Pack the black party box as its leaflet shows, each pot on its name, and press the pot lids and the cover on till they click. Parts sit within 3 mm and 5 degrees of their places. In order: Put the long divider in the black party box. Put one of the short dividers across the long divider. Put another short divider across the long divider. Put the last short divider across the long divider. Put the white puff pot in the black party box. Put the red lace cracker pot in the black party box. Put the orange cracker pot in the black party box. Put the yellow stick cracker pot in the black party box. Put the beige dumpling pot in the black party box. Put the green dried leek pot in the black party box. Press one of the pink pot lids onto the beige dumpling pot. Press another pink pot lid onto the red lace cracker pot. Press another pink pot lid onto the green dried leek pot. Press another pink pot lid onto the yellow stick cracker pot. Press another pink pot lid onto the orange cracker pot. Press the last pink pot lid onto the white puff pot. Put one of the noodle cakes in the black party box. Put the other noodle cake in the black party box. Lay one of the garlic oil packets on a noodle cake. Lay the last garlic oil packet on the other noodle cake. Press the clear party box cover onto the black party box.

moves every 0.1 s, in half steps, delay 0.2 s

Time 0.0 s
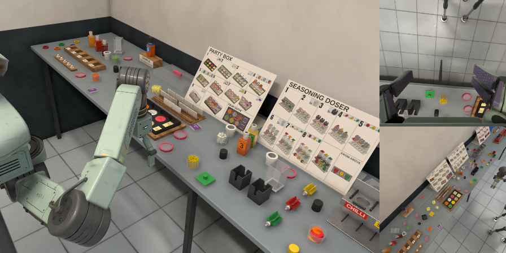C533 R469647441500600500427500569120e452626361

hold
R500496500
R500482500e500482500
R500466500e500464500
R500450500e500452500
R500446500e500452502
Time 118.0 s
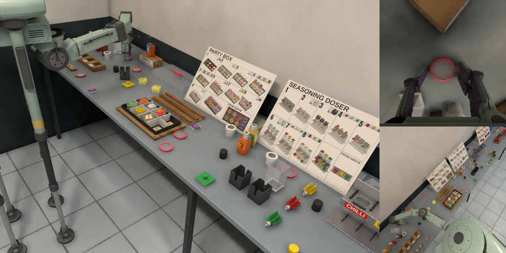C533 R411693751500600500485500401069e414626660

R500500500
hold
R500500500500500500470
R500500500
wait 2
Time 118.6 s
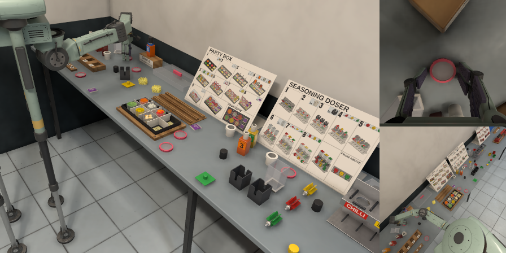C533 R411694751500600500485500401069e414627660

hold
hold
hold
hold
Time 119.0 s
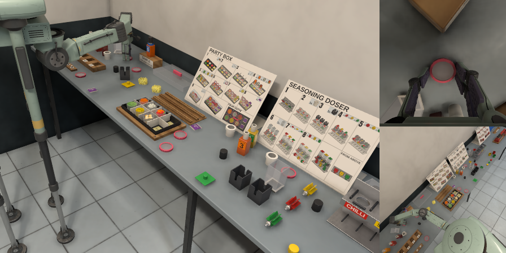C533 R411694751500600500485500401057e414627660

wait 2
R500476500
R500448500
R503418494
R504408482
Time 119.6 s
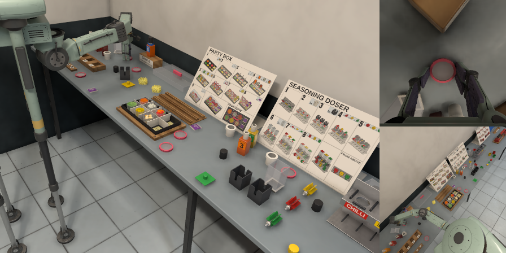C533 R411693751500600500485500401057e414626660

R515420449
R523444418
R532462394
R532474388
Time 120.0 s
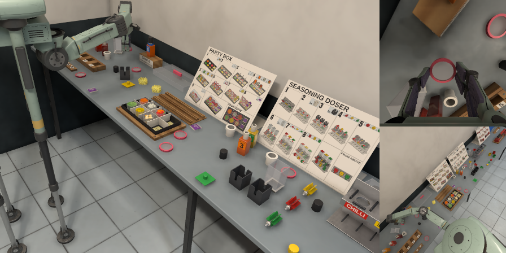C533 R412676746500600500485501401057e417617656

R532482386
R532484388e550484396
R532482386
R532482388
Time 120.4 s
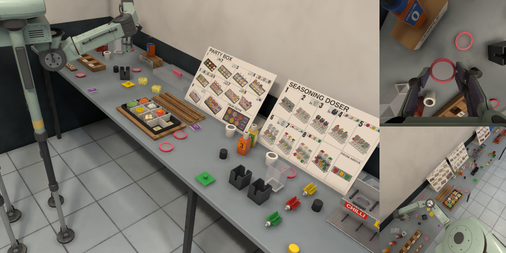C533 R418669724501600501485501401057e430609634

R532482388
R532482386
R530482388
R530484390
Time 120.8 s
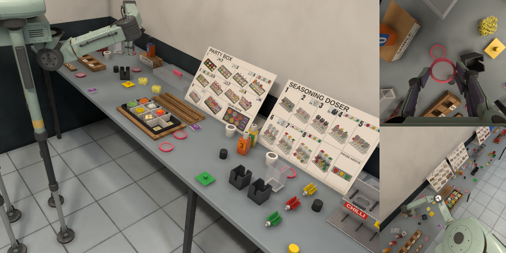C533 R425665701500600501485501401057e438606611

R532486386
R534488385e492506389
R532490386
R532494386
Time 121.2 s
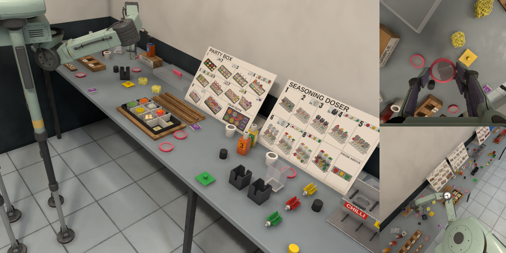C533 R432662677500600501485501401057e438603587

R532498386
R532502384
R532506386
R532510386
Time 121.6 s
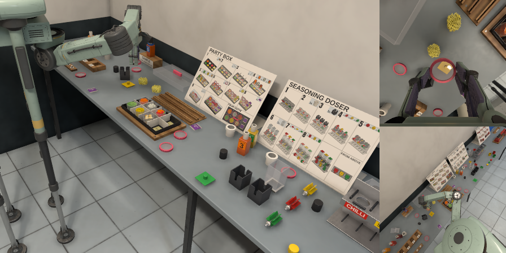C533 R438660654500600501485501401057e434605563

R532512390e452530407
R532514388e449532415
R532516388e445530421
R532516388e440528426
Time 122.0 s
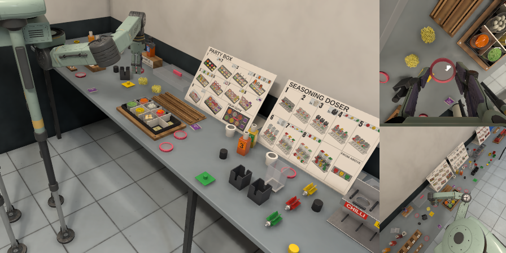C533 R445662630500600501485501401057e424610542

R532516390
R532516390
R532518388
R532518388
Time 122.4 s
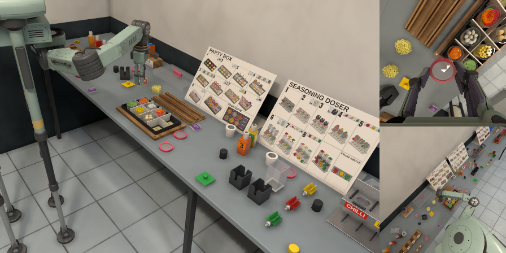C533 R452665607500600501485501401057e412616526

R532520390
R530522392
R530528394
R527534406
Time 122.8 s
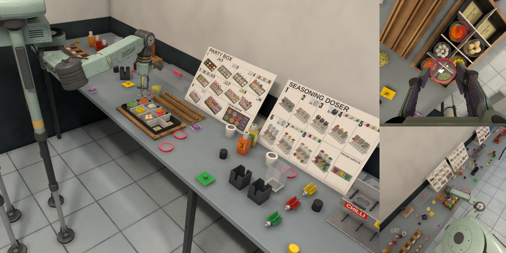C533 R459669584500600501485501401057e400621516

R520536432
R512534455
R506526478
R503516490
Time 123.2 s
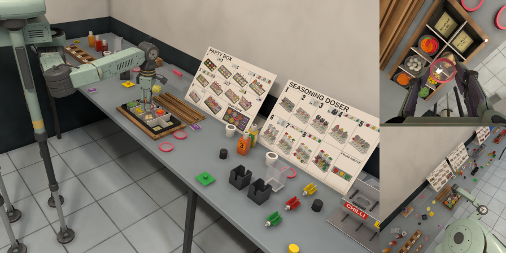C533 R464676564499600501485500401057e392626511

R502506498
hold
hold
R500502502
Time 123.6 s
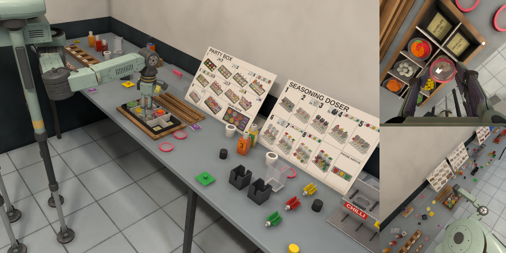C533 R465680561500600500485500401057e391628510

R500504502
R500508500
R500510500e498512498
R500512500e498512498
R500512500e502512500
